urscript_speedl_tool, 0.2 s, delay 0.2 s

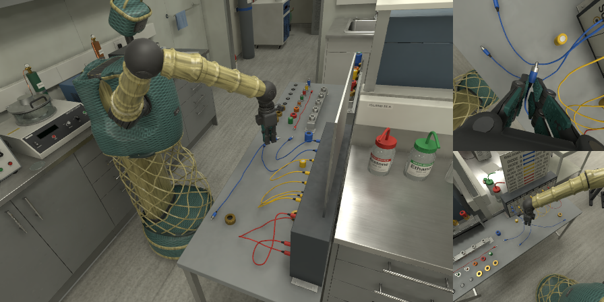R 104 720 1023, 4 100 2, 26 1 -97, 12. Camera 875, -7 60 80, 99 12 0

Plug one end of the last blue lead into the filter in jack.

speedl(in_tool([0.148, 0.143, -0.054, -0.08, 0.01, 1.17]), a=5)
rq_move(255)
